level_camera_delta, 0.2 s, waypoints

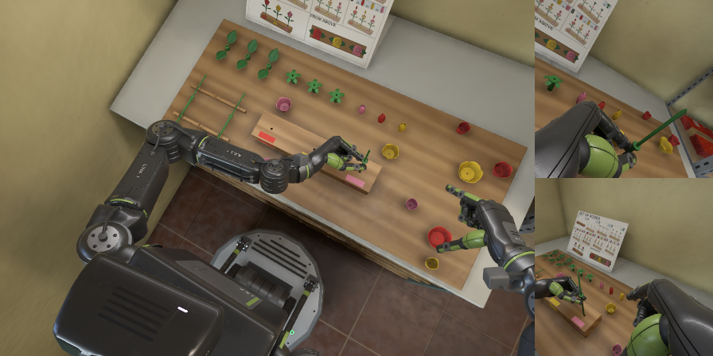R 246 740 76, -50 84 18, 21 -8 97, 72, tips 15 -12 123, 16 105 124, 6 44 74, -10 40 66, -22 39 60. L 112 882 230, 90 33 -29, -25 -14 -96, 0, tips 15 -35 125, 17 -51 125, 6 -44 69, -10 -41 62, -21 -40 56. Base. Camera 1017, -13 97 22, 99 14 0

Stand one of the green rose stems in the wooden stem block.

R500500500500500500499t500500500i500500500m500500500r500499500l501500500 L500504500500500500501t502493498i500501499m500500500r500500501l500500500 B500500500
